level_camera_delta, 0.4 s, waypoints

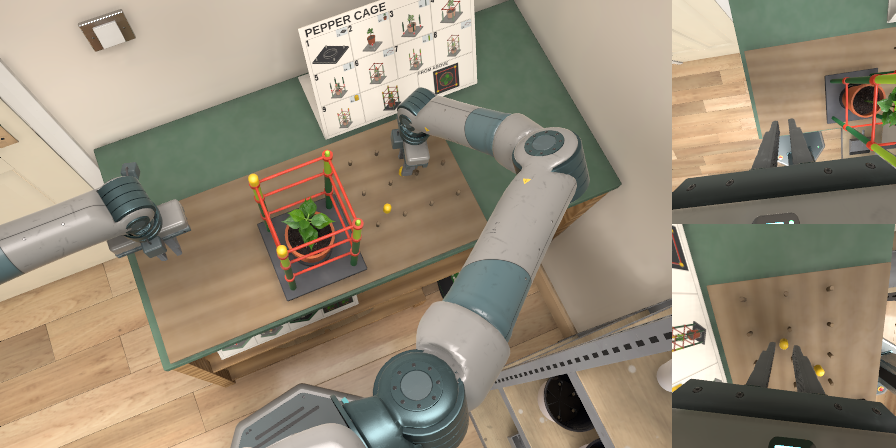R 164 1361 586, 0 100 0, 13 0 -99, 32. L -314 1141 312, 0 100 0, 92 0 38, 18. Base. Camera 1428, 0 95 30, 100 0 0

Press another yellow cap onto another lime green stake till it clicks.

R499505500500501500500 L500499500500500500500 B500500500
